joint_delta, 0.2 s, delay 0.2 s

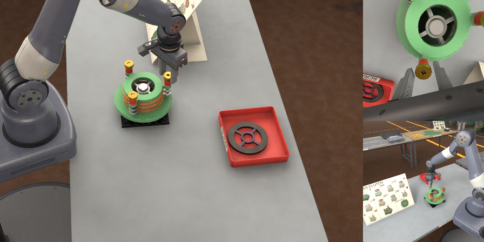R joints -1 36 93 0 50 163, 492 7 946, 0 -1 -100, -31 95 -1, 38. Torso joints 541. Base. Camera -95 -1137 2277, 31 56 -77, 90 -44 5

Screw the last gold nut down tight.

R502500503502496037500 B500500500
